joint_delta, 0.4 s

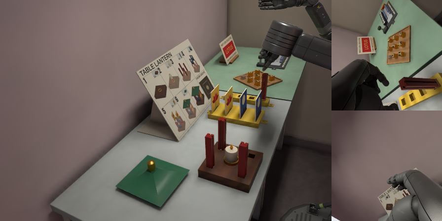R joints 39 56 6 114 -83 53 -101, 443 -253 492, 16 99 3, 99 -17 3, 96, tips 15 -12 123, 21 106 124, 4 106 125, -13 107 122, -28 104 102. L joints 110 9 -103 103 70 -46 18, 431 -133 216, 44 7 -89, -14 99 0, 23, tips 15 -21 124, 15 -73 125, 6 -44 74, -10 -40 66, -22 -39 60. Torso joints 381. Base. Camera 199 1169 725, 46 -74 -49, -87 -48 -9

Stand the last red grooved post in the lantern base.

R501500499501499500501500 L434477478466476568420499t500500500i500500500m500500500l501500500 B500500500
